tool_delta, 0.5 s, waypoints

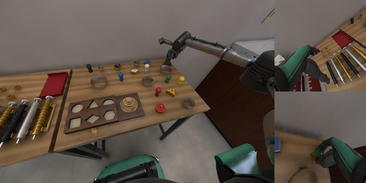R 248 375 600, 0 100 0, 23 0 97, 25, tips 15 28 124, 23 67 125, 6 67 125, -10 40 61, -21 40 55. L -543 169 108, 0 100 0, 26 0 -96, 96, tips 15 12 123, 21 -106 124, 4 -106 125, -13 -107 122, -28 -104 102. Base. Camera 397, 4 77 63, 100 -6 0

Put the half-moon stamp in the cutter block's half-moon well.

R522464440500500500485t501511497i499493498m500493498r500501497l500501497 L501500499500500500500 B500500500
